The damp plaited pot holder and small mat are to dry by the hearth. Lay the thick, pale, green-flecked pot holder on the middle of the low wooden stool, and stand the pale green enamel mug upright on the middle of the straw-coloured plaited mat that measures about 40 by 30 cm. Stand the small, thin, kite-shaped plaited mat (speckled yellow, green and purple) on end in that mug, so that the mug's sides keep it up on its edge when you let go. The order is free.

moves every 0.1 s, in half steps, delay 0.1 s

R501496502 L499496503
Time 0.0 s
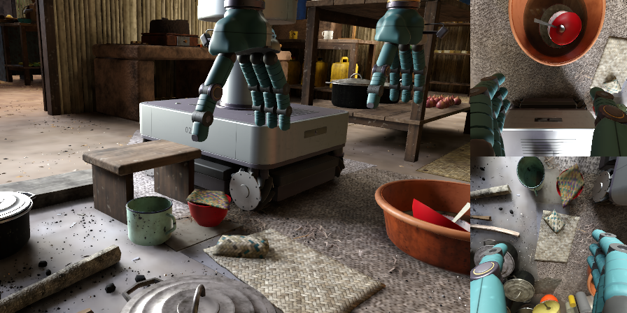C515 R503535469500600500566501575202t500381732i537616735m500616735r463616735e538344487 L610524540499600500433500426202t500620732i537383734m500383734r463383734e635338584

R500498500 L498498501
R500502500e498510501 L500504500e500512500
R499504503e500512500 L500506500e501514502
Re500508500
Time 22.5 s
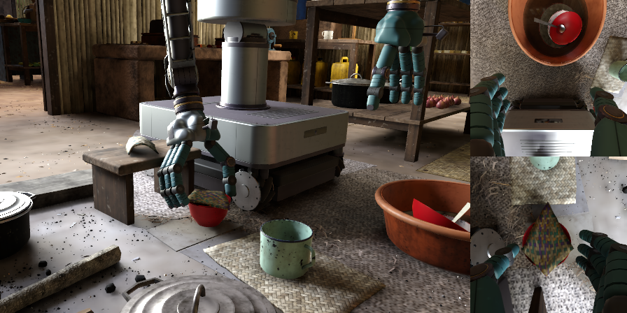C515 R481595522522592468419498441146t500412732i537585735m500586735r463585734e460412510 L610525540499600500433500426202t500620732i537383734m500383734r463383734e635339584

Rt500501500i500499500m500500499r500499500
Rt500502500i500500501m500501500r500500501
Rt500499500i500497500m500497500r500497500
Rt500502500i500496500
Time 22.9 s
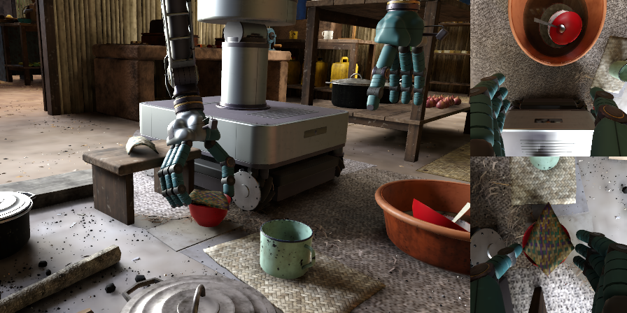C515 R481595522522592468419498441135t500418732i537579735m500581734r463579735e460412510 L610525541499600500433500426202t500620732i537383734m500383734r463383734e635339584

Rt500504500r500496500
Rt500502500i500500499m500500499r500499500
Rt500504500i500499500m500499500r500499500
Rt500507500i500497500m500498500r500498500
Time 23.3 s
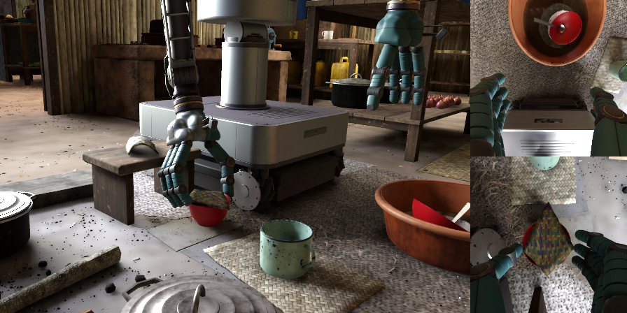C515 R481595522522592468419498441128t500420732i537575735m500576735r463574735e460412510 L610525541499600500433500426202t500620732i537383734m500383734r463383734e635339584

Rt500508500i500496500m500496500r500496500
Rt500507500i500496500m500495500
Rt500506500i500497500m500493500r500497500
R500494500t500505500m500494500r500498500
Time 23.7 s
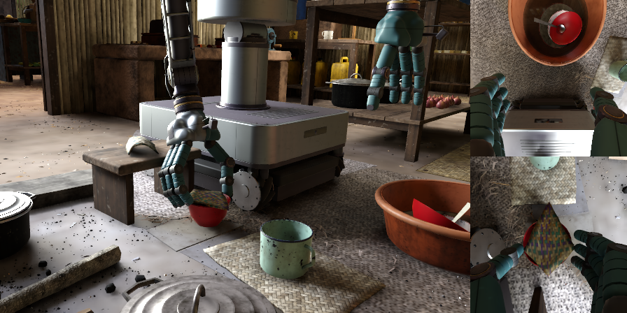C515 R481595522522592468419498441125t500423732i537572734m500577734r463571735e460412510 L610525541499600500433500426202t500620732i537383734m500383734r463383734e635339584

R500482500t500503500m500495500r500499500
R500468500t500502500i500501500
R500462500t500501500m500496500r500501500
R500464500
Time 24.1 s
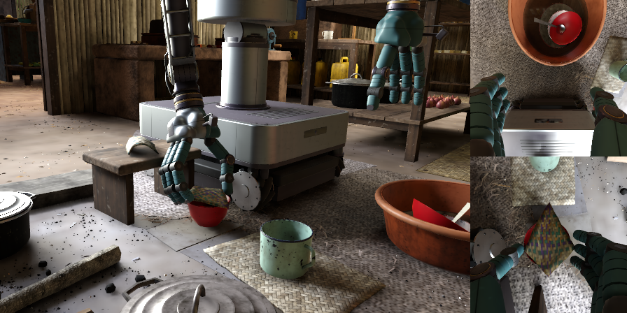C515 R481592523522592468419498441126t500423732i537571735m500577734r463570735e460410508 L610525541499600500433500426202t500620732i537383734m500383734r463383734e635339584

R500476500t500501500
Ri500501500m500497500r500501500e507496495
Rt500501500
Rr500501500
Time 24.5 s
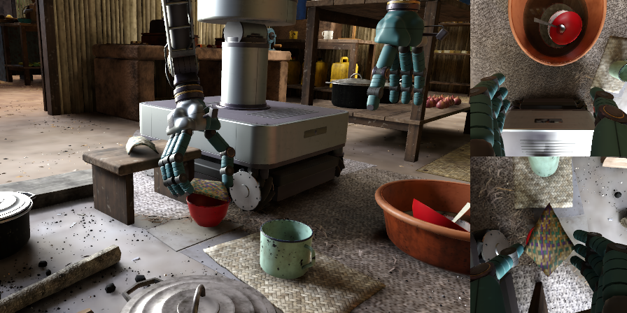C515 R481588522522592468419498441126t500423732i537571735m500577734r463571735e460406505 L610525541499600500433500426202t500620732i537383734m500383734r463383734e635339584

Ri500501500
Rt500501500r500501500
hold
hold
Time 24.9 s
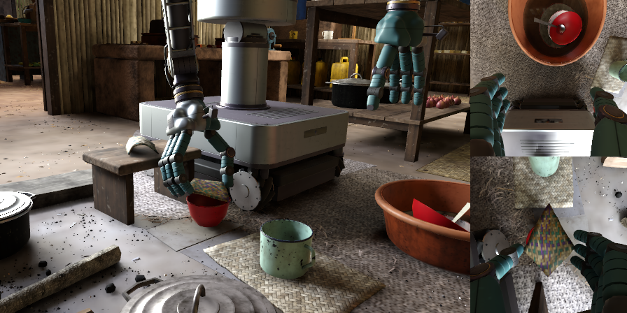C515 R481588522522592468419498441126t500422732i537572735m500577734r463571735e460407505 L610525541499600500433500426202t500620732i537383734m500383734r463383734e635339584

hold
R507490491496490501500
R514482480493480505500
R518476469490470508500
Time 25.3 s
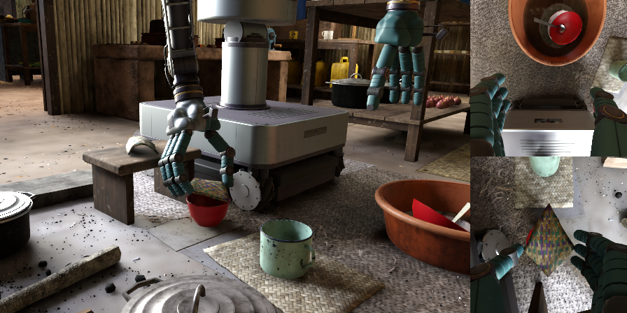C515 R481587522522592467421498439127t500422732i537572735m500577734r463571735e461406505 L610525541499600500433500426202t500620732i537383734m500383734r463383734e635339584

R521474464488466509500
R524472461486464509500t500501500
R526472460486466508500
R524472461486466509500
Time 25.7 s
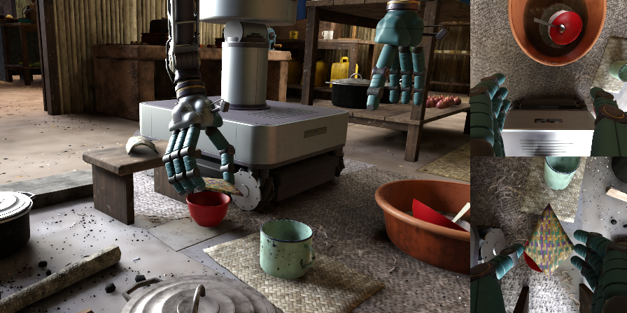C515 R486582515525590466438488423127t500422732i537572735m500577734r463572735e470403500 L610525540499600500433500426202t500620732i537383734m500383734r463383734e635339584

R522474462486466509500
R524474463486466509500
R523474465486466509500
R523474465485466510500
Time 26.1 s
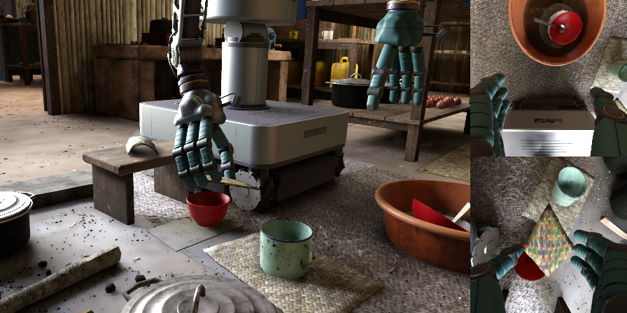C515 R491577507528589464460477411127t500422732i537572735m500577734r463572735e481399496 L610525541499600500433500426202t500620732i537383734m500383734r463383734e635339584

R523476464484468508500e556490496
R523478465484468508500e555492498
R521478466483468511500
R521476466483468511500
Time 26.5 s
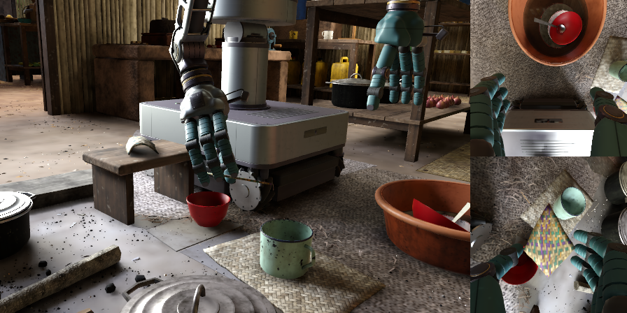C515 R496573499532587462485465407127t500422732i537572735m500577734r463572735e492396494 L610525541499600500433500426202t500620732i537383734m500383734r463383734e635339584

R521478466483468511500
R521478466483468511500
R523480470483468511500
R521480471481468512500
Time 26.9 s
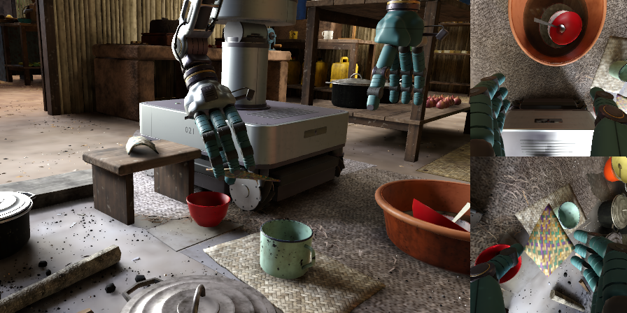C515 R500569492535585460510454412127t500422732i537572735m500577734r463572735e501394494 L610525540499600500433500426202t500620732i537383734m500383734r463383734e635339584

R521482471481468512500
R521482471481470512500
R523480470481470512500e527494505
R521482471481470512500e510492498
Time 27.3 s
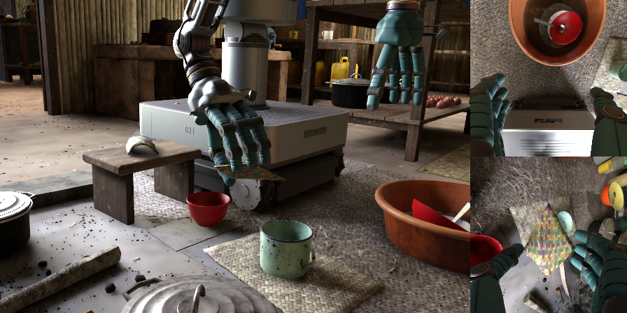C515 R505565486538582458534445424127t500422732i537572735m500577734r463572735e510393496 L610525541499600500433500426202t500620732i537383734m500383734r463383734e635339584

R520482469481470512500e515494501
R519484471481470512500e516496503
R520484473481470512500e503494497
R520484473479472512500e506496500
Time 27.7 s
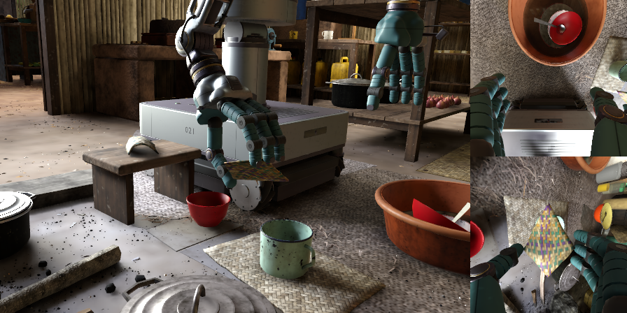C515 R509562480541580457555440442127t500422732i537572735m500577734r463572735e514391496 L610526541499600500433500426202t500620732i537383734m500383734r463383734e635339584

R520486475481472512500e517500506
R522486479481470512500e507498502
R519486476479470512500e502498499
R517488477479472512500e511502507
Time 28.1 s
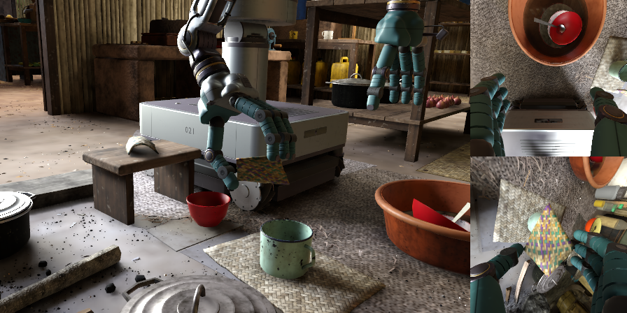C515 R514560474544578455571439464127t500422732i537572735m500577734r463572735e516390496 L610525540499600500433500426202t500620732i537383734m500383734r463383734e635339584

R519490478479472512500e508502505
R520488480479472512500e497500499
R517488478477472513500e503502501
R518490480477472513500e496500500
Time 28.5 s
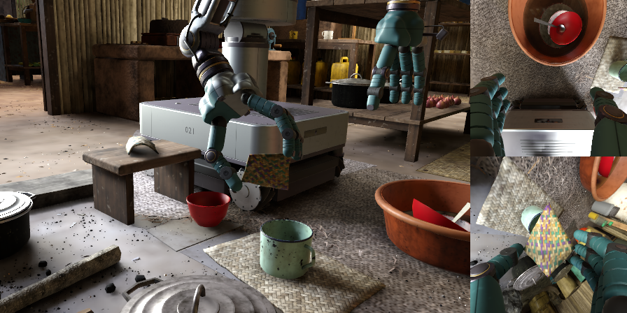C515 R518558469547575453582443490127t500422732i537572735m500577734r463572735e517390496 L610525540499600500433500426202t500620732i537383734m500383734r463383734e635339584

R520492480477474513500e496502501
R517492478477474513500e507506508
R518492485480472514500e507506506
R518492485478472515500e496504501
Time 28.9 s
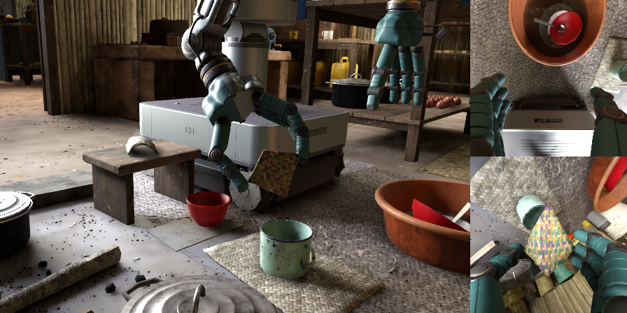C515 R522557465549572451586452516127t500422732i537572735m500577734r463572735e518391497 L610525540499600500433500426202t500620732i537383734m500383734r463383734e635339584

R514492482477474513500e497506503
R516496485477474513500e490508502
R516496485477474513500e493508503
R516494485475476514500e496508506
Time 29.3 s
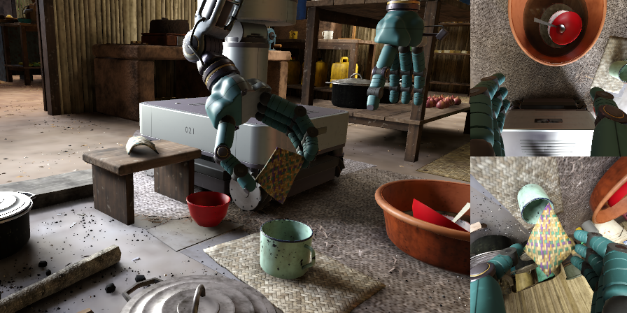C515 R525556461552569450585466541127t500422732i537572735m500577734r463572735e517392497 L610526541499600500433500426202t500620732i537383734m500383734r463383734e635339584

R514496491478476515500e490508502
R512498491478476515500e491510504
R511498489477476513500e489512504
R512498493481480512500e486510503
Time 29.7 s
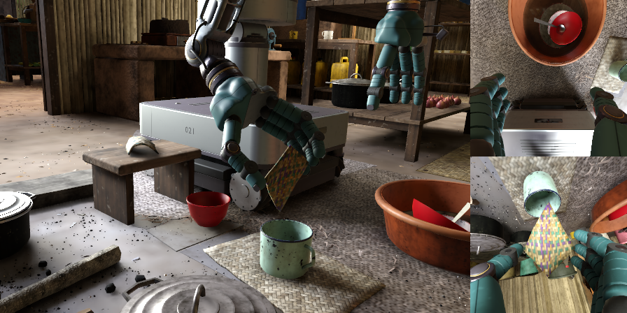C515 R528556458554566448578483560127t500422732i537572735m500577734r463572735e516393498 L610525540499600500433500426202t500620732i537383734m500383734r463383734e635339584

R511498494484484508500e489510504
R511498494488488507500e491508504
R507500497491492505500e489506500
hold
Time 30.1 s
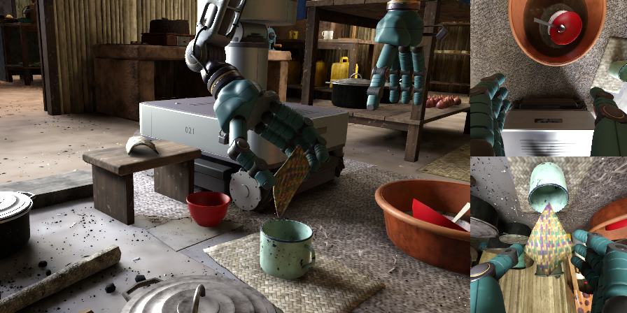C515 R531557457556564448570497571127t500422732i537572735m500577734r463572735e514395499 L610525541499600500433500426202t500620732i537383734m500383734r463383734e635339584

hold
hold
hold
R491514510500498500500
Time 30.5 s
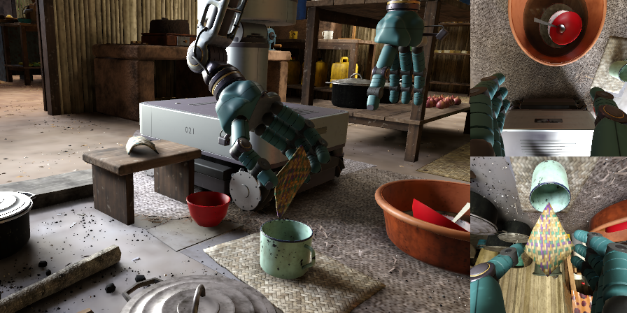C515 R531557457556564447569499572127t500422732i537572735m500577734r463572735e513395498 L610525541499600500433500426202t500620732i537383734m500383734r463383734e635339584

R484532519e464532513
R478542527e443538513
R480538527e436534511
R480528525e448526509
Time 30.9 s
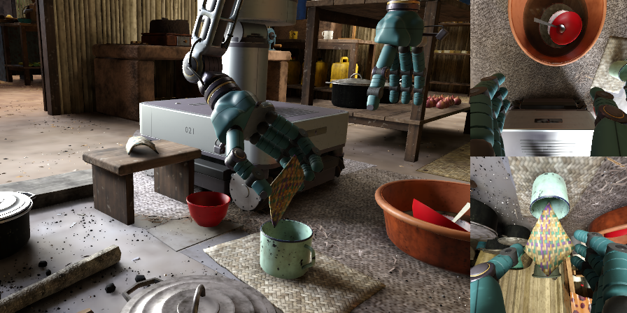C515 R528564460557563447569499573127t500422732i537572735m500577734r463572735e507400500 L610525540499600500433500426202t500620732i537383734m500383734r463383734e635339584

R480514520e462516506
R482506520e477508502
R483500517
R483500517
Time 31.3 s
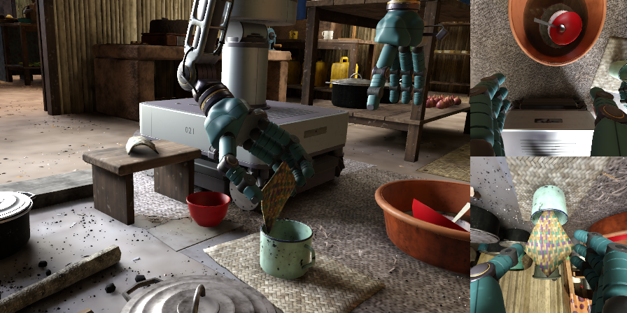C515 R525568464557563447569499573127t500422732i537572735m500577734r463572735e498404502 L610525540499600500433500426202t500620732i537383734m500383734r463383734e635339584

R484498515
R491498510
R499498503
R513504489
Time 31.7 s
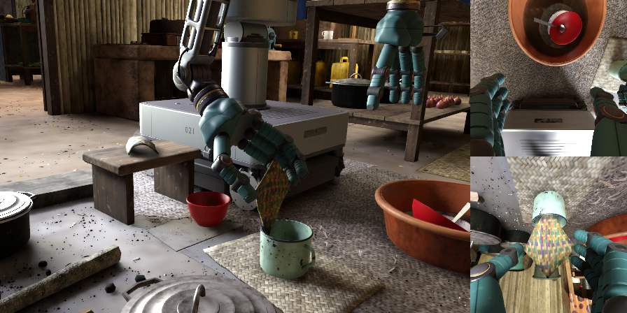C515 R522568466557564448568499573127t500422732i537572735m500577734r463572735e496405502 L610525540499600500433500426202t500620732i537383734m500383734r463383734e635339584

R524510478
R532516471
R532518471
R529524474
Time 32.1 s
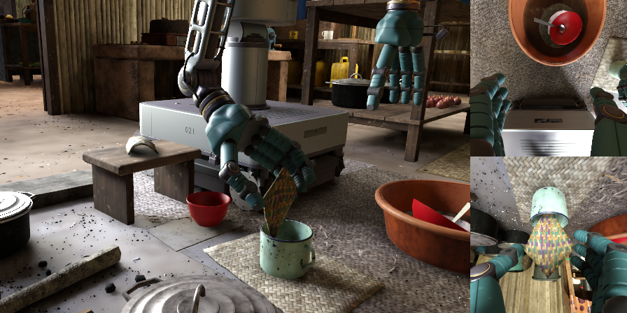C515 R527572462557563448568499573127t500422732i537572735m500577734r463572735e497407504 L610525540499600500433500426202t500620732i537383734m500383734r463383734e635339584

R524526478
R518524480
R514518486
R507508491e493510509
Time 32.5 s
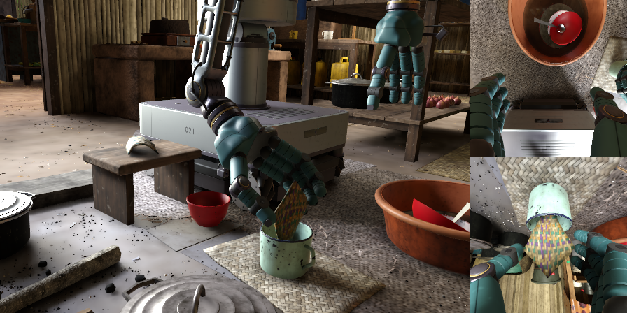C515 R532578457557563448568499573127t500422732i537572735m500577734r463572735e497412509 L610525540499600500433500426202t500620732i537383734m500383734r463383734e635339584

Re494502502
hold
hold
R501504504e484506504
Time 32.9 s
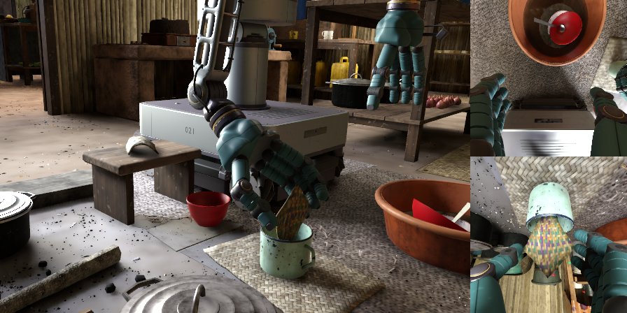C515 R532578456557564448568499573127t500422732i537572735m500577734r463572735e496413510 L610525540499600500433500426202t500620732i537383734m500383734r463383734e635339584

R503512503501500502500e469510508
R503514501e460512509
R502508499503500501500t500501500m500498500e464510507
R500504500t500501500m500499500e478506504
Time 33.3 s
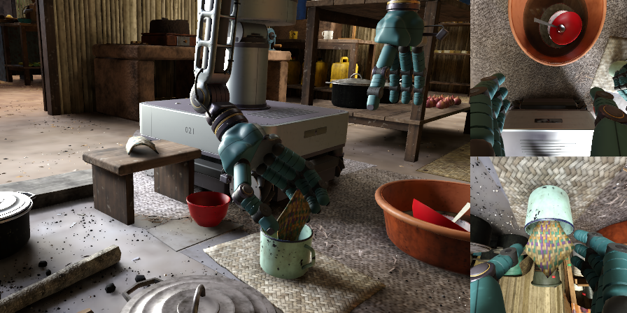C515 R533582456556564447569500573127t500422732i537572735m500577734r463572735e492414511 L610525540499600500433500426202t500620732i537383734m500383734r463383734e635339584

Rt500499500m500501500
R499496503t500498500i500502500m500502500r500502500
Rt500497500i500503500m500502500r500503500
Rt500496500i500505500m500503500r500505500
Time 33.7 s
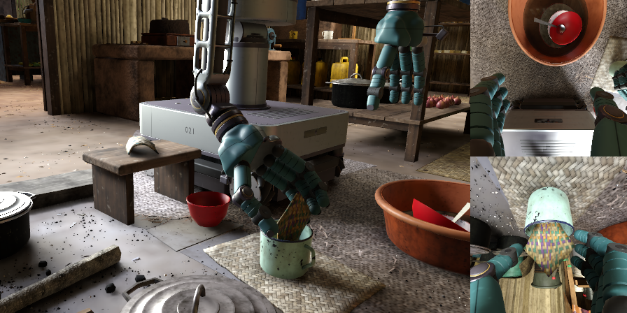C515 R533582456556565448569499573129t500421732i537573735m500578734r463572735e489415511 L610525540499600500433500426202t500620732i537383734m500383734r463383734e635339584

Rt500495500i500508500m500505500r500508500
Rm500503500r500507500
Rm500501500
hold
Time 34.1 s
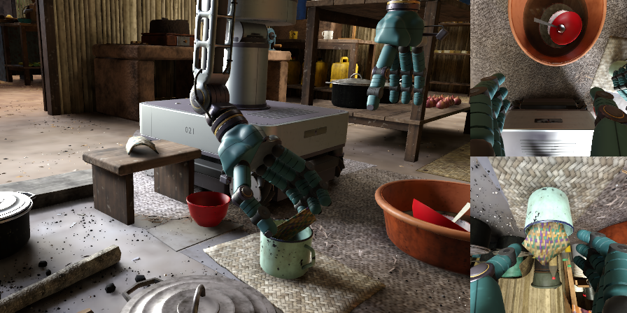C515 R533582456556565448569499573137t500417732i537580735m500582734r463580735e489415511 L610525540499600500433500426202t500620732i537383734m500383734r463383734e635339584

hold
hold
R499494503t500498500i500502500m500501500r500502500
R491480510t500493500i500507500m500506500r500507500
R481464518
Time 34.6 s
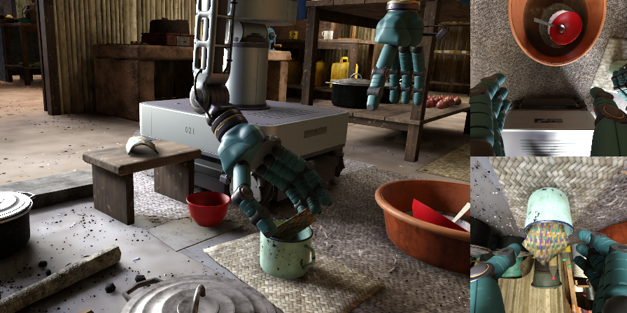C515 R533582457556565448569499573138t500416732i537582735m500582734r463582735e489414511 L610525540499600500433500426202t500620732i537383734m500383734r463383734e635339584

R469442527
R462426534
R462410534
R468406529
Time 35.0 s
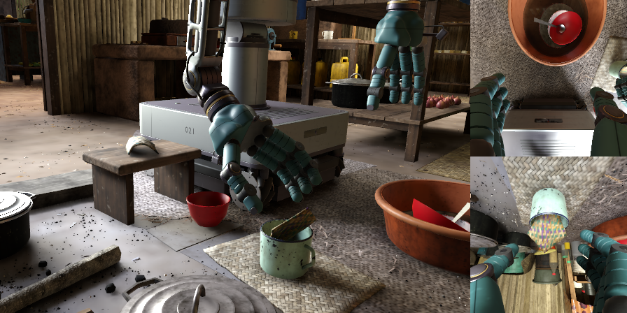C515 R526570463554566448569500572149t500410732i537587735m500587734r463587735e488404500 L610525540499600500433500426202t500620732i537383734m500383734r463383734e635339584

R474408523
R479416519e485444461
R487434511
R492452507
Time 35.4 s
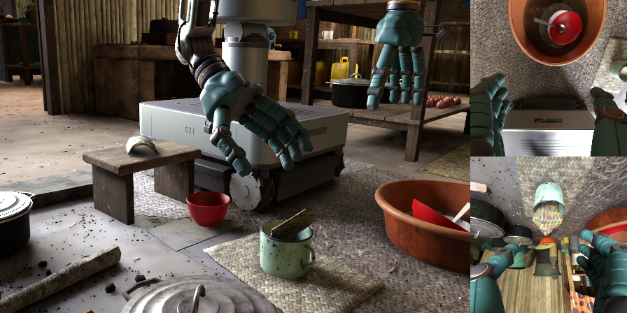C515 R520552468554566448569500572149t500410732i537588735m500587734r463587735e487388489 L610526541499600500433500426202t500620732i537383734m500383734r463383734e635339584

R497474503497498497500
R498488501
hold
hold
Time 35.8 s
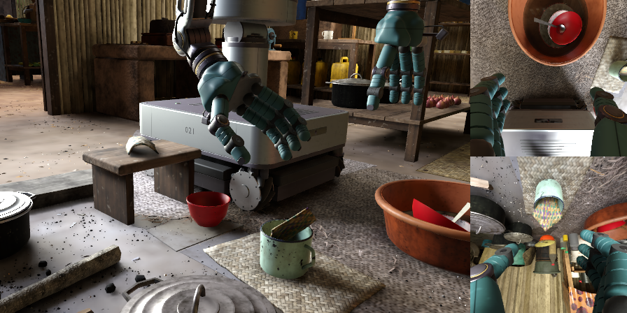C515 R520548469555565448569500573149t500410732i537588735m500587734r463587735e486384486 L610525541499600500433500426202t500620732i537383734m500383734r463383734e635339584

Ri500501500r500501500
Rt500495501i500512500m500505501r500513499
Rt500492502i500530496m500514502r500531496
Rt500478501i500551488m500523501r500551488
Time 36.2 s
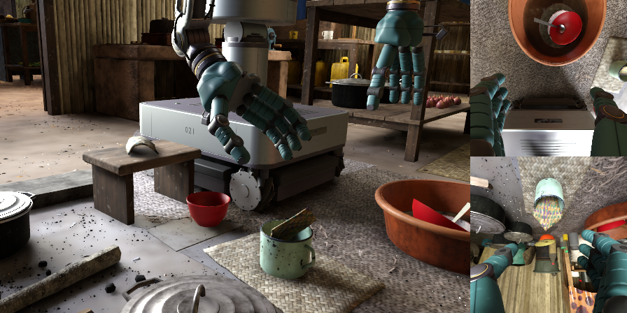C515 R520548468556565448569499573155t500407733i537594735m500591735r463594735e486385487 L610525540499600500433500426202t500620732i537383734m500383734r463383734e635339584

Rt500479500i500563473m500523499r500559477
Rt500483499i500545476r500545476
Ri500524484r500524483
Rt500493499i500508494r500509492
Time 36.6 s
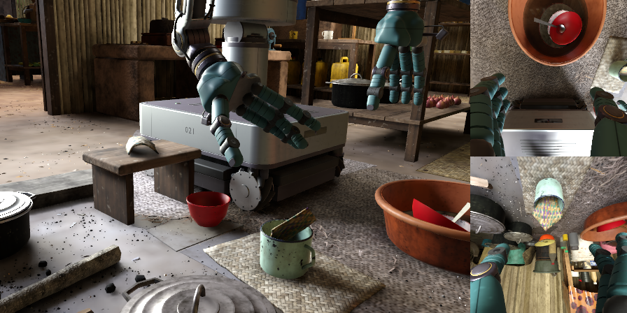C515 R520548469556565448569499573202t500385733i537659711m500616735r463658712e486385487 L610525540499600500433500426202t500620732i537383734m500383734r463383734e635339584

Rt500496499
Rt500502499m500497500
R505498496500492504500t500510499m500491500
R509500490500484511500t500511499m500488500
